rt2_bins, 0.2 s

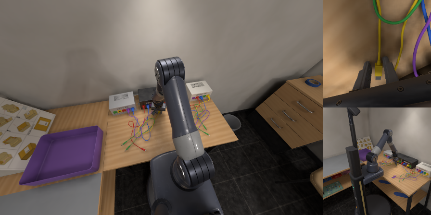R 531 54 13, 12 -5 -99, 31 95 0, 26. Base. Head -12 53. Camera 15 139 770, 59 -12 -80, -20 -98 0

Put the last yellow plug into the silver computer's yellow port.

0 130 127 129 119 104 117 203 128 128 128 128 128
